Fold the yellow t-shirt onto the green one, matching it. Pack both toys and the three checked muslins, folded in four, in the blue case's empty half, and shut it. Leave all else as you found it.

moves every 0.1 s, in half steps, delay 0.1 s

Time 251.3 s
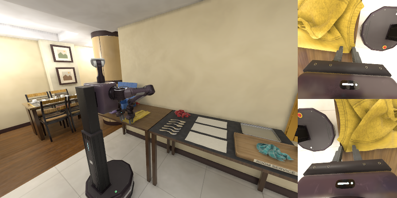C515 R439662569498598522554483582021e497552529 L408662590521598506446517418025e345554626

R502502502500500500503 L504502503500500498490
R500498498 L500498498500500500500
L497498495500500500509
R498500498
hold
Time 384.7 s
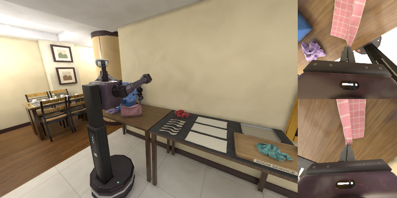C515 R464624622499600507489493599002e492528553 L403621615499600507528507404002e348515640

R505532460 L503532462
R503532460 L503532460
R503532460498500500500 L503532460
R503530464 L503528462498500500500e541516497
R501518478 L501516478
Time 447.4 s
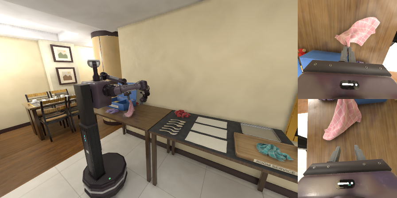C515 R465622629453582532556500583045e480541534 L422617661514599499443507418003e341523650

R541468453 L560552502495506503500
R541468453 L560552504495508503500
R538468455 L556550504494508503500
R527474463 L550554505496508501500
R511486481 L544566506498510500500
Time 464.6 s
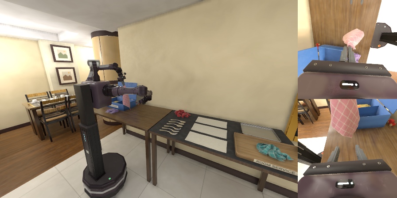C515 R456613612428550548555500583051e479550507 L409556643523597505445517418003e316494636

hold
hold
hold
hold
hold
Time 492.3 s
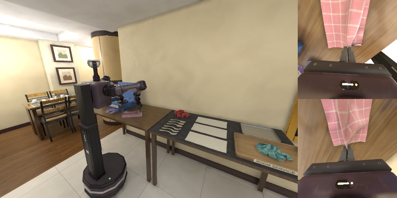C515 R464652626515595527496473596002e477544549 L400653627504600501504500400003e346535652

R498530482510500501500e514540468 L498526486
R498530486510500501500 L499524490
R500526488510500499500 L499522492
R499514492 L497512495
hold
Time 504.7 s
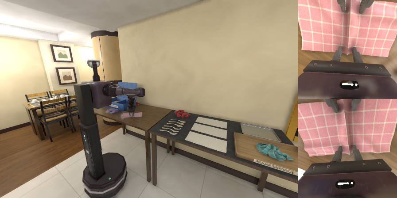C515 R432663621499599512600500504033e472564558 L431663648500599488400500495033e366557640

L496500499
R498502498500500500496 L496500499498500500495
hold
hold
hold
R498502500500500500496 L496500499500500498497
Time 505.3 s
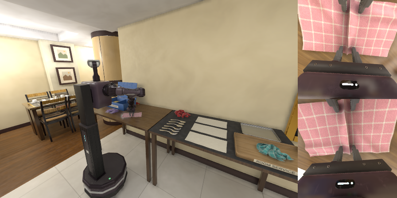C515 R432663620499599512600500504029e472564557 L431663648501599487400500495028e366557640

hold
hold
hold
R498502500500500500495 L498500498500500500495
hold
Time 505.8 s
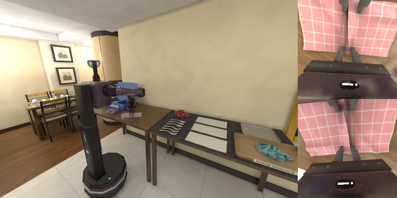C515 R432663621499599512600500504020e472564558 L431663648501599488400500495020e365557640

hold
L496500499
R498502498500500500497 L496500499500500500497
L498500500500500500497
hold
hold
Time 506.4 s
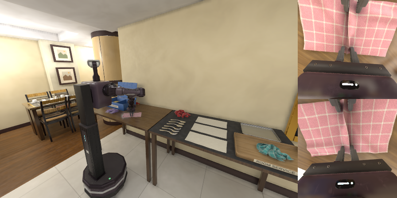C515 R432663621499599512600500504018e472564557 L431663648501599488400500495017e366557640

R498502500500500500494 L496500497500500500495
hold
hold
hold
R500502498500500498493 L498500500500500500494
R500502498500500498493 L498500500500500500494
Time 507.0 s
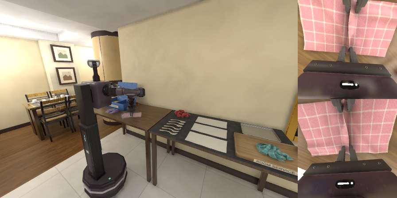C515 R432662621499599512600500504009e472563558 L431663648501599488400500495006e366557640

hold
hold
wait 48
R498490498 L496486499
R498476498 L496472499
R498468500 L498466500
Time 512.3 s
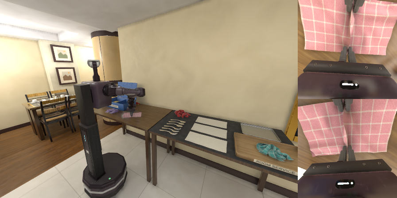C515 R432660621500599512600500504005e473562557 L431660648501599488400500495006e365555641

R496464497 L496464497
R498452500e504476499 L496452497
R498442500e504464501 L496442497
R498438498e502468500 L496438499
R498436498e502470498 L496436499
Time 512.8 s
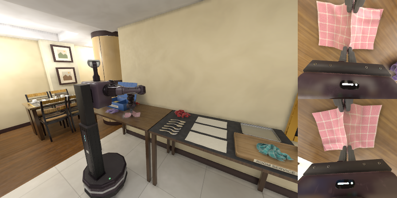C515 R432647620500599513600500504005e474555556 L431647648501599488400500495006e362546643

R498436500e502466500 L496436499
R498436500e498450502 L496436497e501482496
R498438500e496434501 L496436497e497466495
R496438497e494430497 L494438499
R496436499e490436499 L496436499
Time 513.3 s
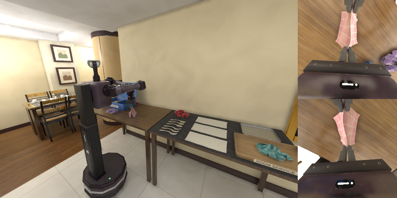C515 R432629621500599513600500504005e474540555 L431629648501599488400500495006e359535644

R496442497e490448497 L496442497
R498464500e492468499 L496464499
R498488500
hold
hold
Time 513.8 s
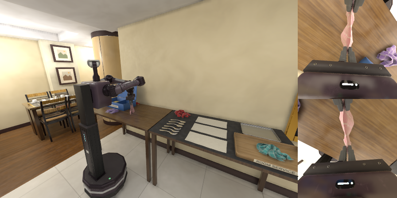C515 R432621620500599512600500504005e472532554 L431621648501599488400500495006e358531643

hold
hold
L496498497
L496498497
hold
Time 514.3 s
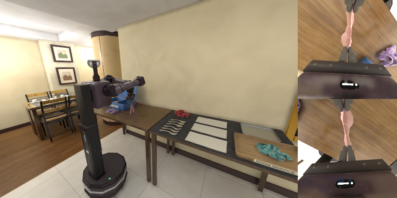C515 R432621620500599512600500504005e472532554 L431621648501599488400500495006e358531643

hold
hold
hold
hold
R496486501500488500500 L484486498500490500500
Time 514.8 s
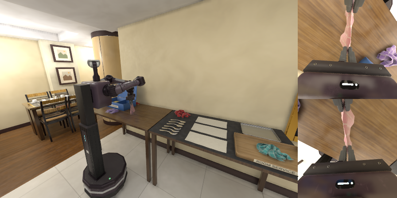C515 R432621620500599512600500504005e472532554 L431621648501599488400500495006e358531643

R495474505500476500500 L472476498500478500500
R493470507500474500500 L466470501500472498500
R491472507500474500500 L466472501500472500500
R491472507500474500500 L466472501500474500500e468484514
R495472505500472500500 L468472500500474500500e466476510
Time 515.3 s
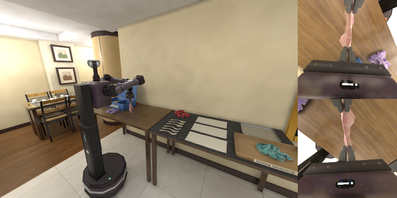C515 R431614622496599512596500528005e472528553 L423614648504599489404501471006e347527649

R495472507500472500500e487472504 L470472498500474500500e469482508
R493472509500474500500e481462506 L470472498500474500500e468488510
R493470509500474500500e483470506 L468472498498472500500e469484506
R493470509500474500500 L468472496498472500500e469478502
R493472509500474500500 L470472496500474502500e471482502
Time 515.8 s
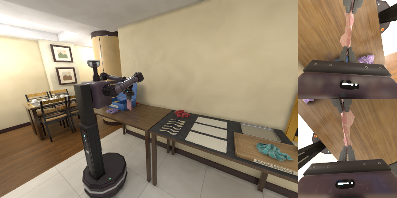C515 R430606625493599510585500552005e468521554 L415606648507599490415501447006e336521651

R493472509500472500500 L472472496500474500500e471488504
R492472511500472500500 L472472496500474500500e469484502
R490472513500474500500 L471472494500474500500e472478496
R490472513500474500500 L473470492500472500500e474482496
R490472511500474500500 L473472492500472502500e474490498
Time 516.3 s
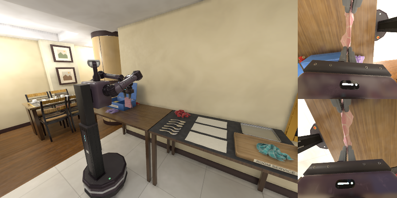C515 R428599629491599508569500573005e465516556 L408599647510599492431501427006e327516652

R490470511502474500500 L473472492500474502500e474484496
R490474511500474500500 L475474493500476500500e475478493
R495484505500484498500 L484484496498486500500e487486494
hold
L500498498500498500500
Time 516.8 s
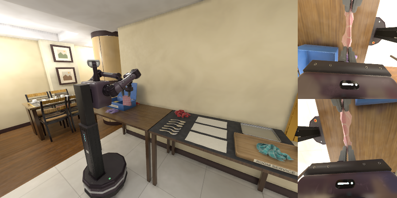C515 R426593631490599507555500583005e461513558 L403594646511599493445500417006e321512650

R500500498
hold
hold
hold
hold
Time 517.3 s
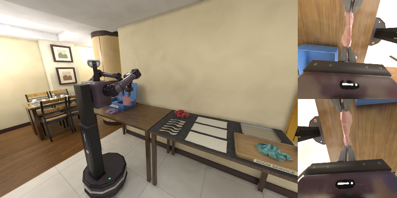C515 R426593631490599507555500583005e461513558 L403594646511599493445500416006e321512650

L500500498
hold
L500498498
hold
hold
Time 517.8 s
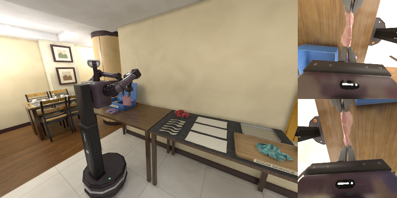C515 R426593631490599507555500583005e461513558 L403594646511599493445500416005e321512650

B501502500
B504508500
B508518500
B513529500
B517538501
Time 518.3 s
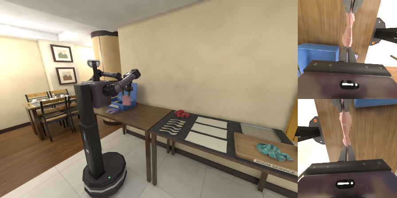C515 R423593637490599507555500583005e457513565 L400593652510599494445500416005e317512657

B520545501
B523551501
B525555500
B526557500
B526558501
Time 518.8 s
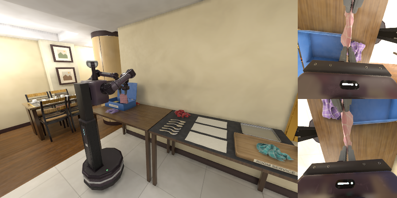C515 R405593665490599507555500583005e440513592 L382594680510599493445500416005e300512684

B526558501
B525555501
B523549501
B519543501
B516536500
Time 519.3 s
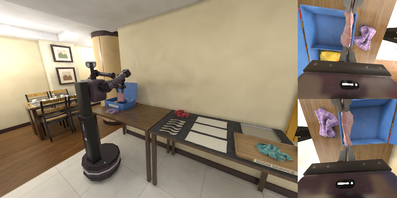C515 R387594694490599506555500584005e424513619 L364594708511599493446500416005e283512711

B512527500
B508517500
hold
hold
hold
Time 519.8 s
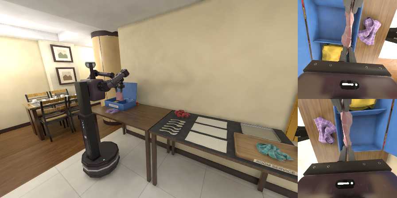C515 R383593700490599507555500584005e419513626 L360594715511599493446500416005e278512719

hold
hold
hold
hold
hold
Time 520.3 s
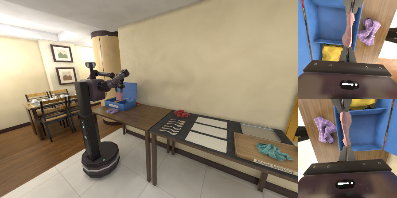C515 R383594700490599507555500584005e419513627 L360594715511599493446500416005e278512719

hold
hold
hold
hold
R497536492 L497536494
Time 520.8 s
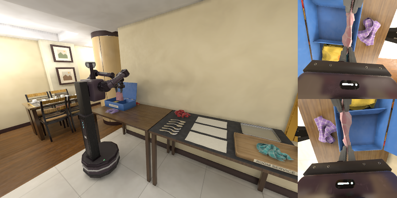C515 R383594700490599507555499584005e419513627 L360594715511599493446500416006e278512719

R496574485 L496574487
R498588484 L496588485
R498584484 L498584486500502500500
R496582483e511536512 L496582483e520534513
R496580483e508536513 L496580485e523532509
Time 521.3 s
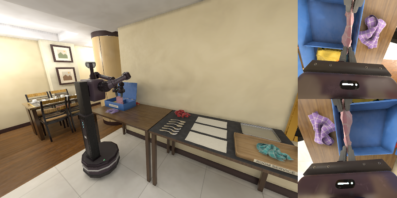C515 R383616697490599507555500584005e423523629 L360616712510599493445499417005e282522723

R501570494e504536519 L501570496
R507556509e499530520 L507556509
R513536522e495522520 L513536522
R519520527e491514519 L517520526
R518512529e489512521 L518510529
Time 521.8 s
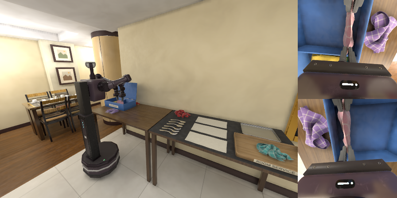C515 R386630700490599507555500584005e423530634 L362630715510599493445500417005e287529725

R520512531e489512521 L520512529
R522520533e487516524 L522520533
R523528535e484522528 L523530537
R525532538e482524530 L525534538
R525534540500502500500e480526532 L525532540502500500500
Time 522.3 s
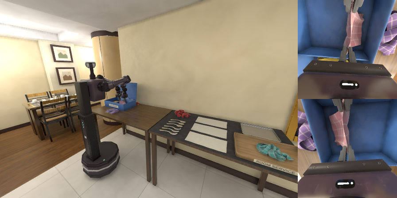C515 R392637710490599506555500584005e419535640 L369637725510599493445499417005e295534724

R525538540e477530533 L525536540
R525542538 L525540538
R525542540 L525544540
R525542540 L527542538
R522538533502500500500 L522538533
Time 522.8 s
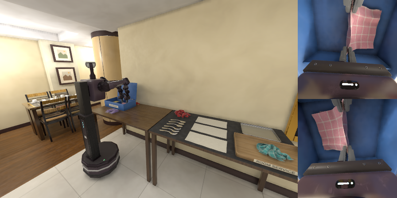C515 R400649722490599506556501583005e412544650 L377649737510599493445500417005e306544721

R517532526 L517532526e532552486
R515530522e471548522 L513530522
R513528520 L511530520
R509518509 L509518511
R502504502
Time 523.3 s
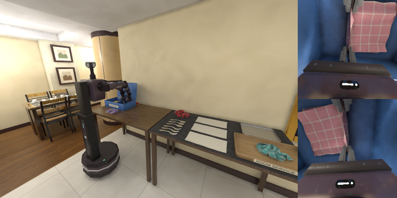C515 R404657728489599507555500583005e406554654 L381657743510599493445500417006e313554717

hold
hold
hold
hold
hold
R499500494
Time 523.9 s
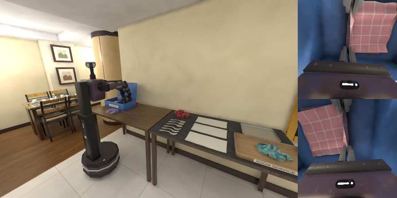C515 R404657728490599507556500583005e406554654 L381657743510599493445500417006e313554717

hold
hold
hold
R502502502 L500502502
R505506507 L503506506
R503508506 L503510506
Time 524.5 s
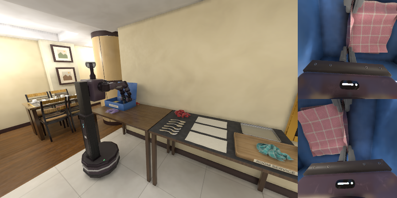C515 R405658729490599507556500583005e405555655 L382658744510599493445500417006e314555716

R503508505 L503508506
Le514524488
R501504496500500500490 L498500500
hold
hold
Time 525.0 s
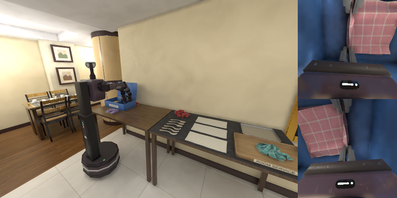C515 R405659730489599507556500583006e403556656 L383659746510599493445500417006e315558715

hold
hold
hold
hold
R501500494500500498510 L497498495500500500505
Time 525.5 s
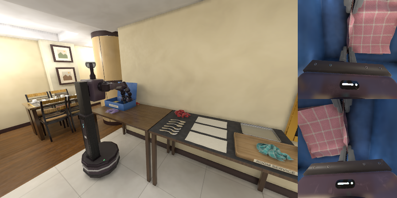C515 R405659730489599507555500583004e403557656 L383659746510599493445500417006e315558715

R501500496500500498507
hold
hold
hold
hold
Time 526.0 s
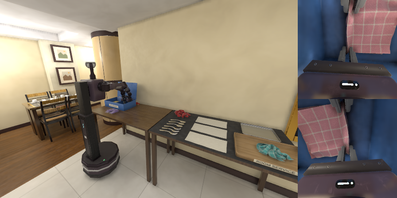C515 R406659730490599507555500583011e403557656 L383659745510599493445500417011e315558715

hold
hold
R497498495500500500511 L496498497500500500511
hold
hold
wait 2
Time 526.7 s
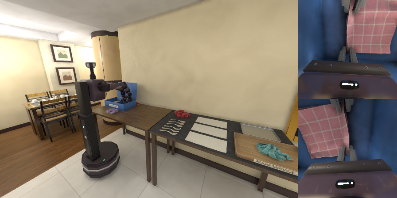C515 R406659730490599507555500583022e403557656 L383659746510599493445500417021e315558714

hold
R499498496500500500506 L496498497500500500506
R501496496 L498494498
R502492498 L500492500
R506488503506500497500 L501490504507500495500
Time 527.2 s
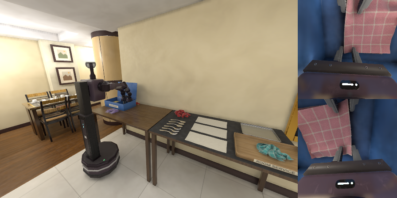C515 R406659730490599507555500583028e403556656 L383659746510599493444500417028e316558714

R507488509513500492500 L503488508514500490500
R507488511516500488500 L504486513517500490500
R507486511518500488503 L507486511517500490503
R507468507511500493500 L505468507511500491500
R502444502504500499507 L502444502503500496507
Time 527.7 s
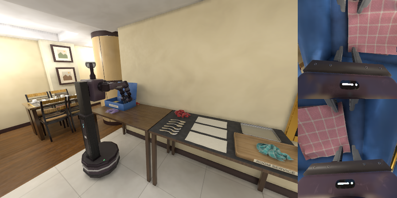C515 R408654734498598519555485582028e410552652 L385654749519598506445516418031e308553720

R488428484495500503500 L488428484494500503500
R475422460487500508512 L475422460487500508505e490448503
R469420449483500510500 L467420449484500512500e490448501
R469422447482500512500 L465422449484500512500
R477448465489500509500 L476448466487500508500
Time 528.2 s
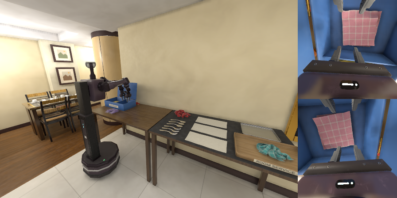C515 R402633725491599509555497583040e414538647 L379633740512599496444504417040e302539722

R490482485 L490482486
hold
hold
R505494480498498500500 L499496480500486500500
R511486463 L499490460500470502500
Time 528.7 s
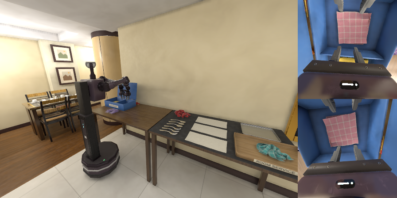C515 R402631722490599507555500584040e415537645 L378631737510599494448500414040e302538722

R516484456500496500500 L498488453500466502500
R518488456500496500500 L500490456502468502500
R518488460500496500500 L500492458500468502500
R517488462498496498500 L499492460500466502500
R516488460498496498500 L499490460500466502500
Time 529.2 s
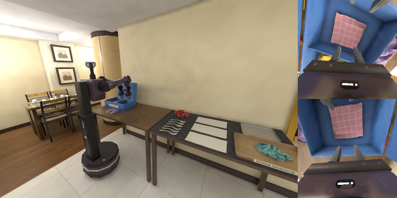C515 R407628711491599506552500586040e423534636 L379628726510599497479500402040e300539723

R514488459 L500488458500468502500e509498495
R516488460500498500500 L500488456500468502500e513498494
R518486458500496500500 L500490458500468502500e511492493
R516488460498496500500 L500492458500468502500e515486490
R516488460498496498500 L500490458500466502500e515488490
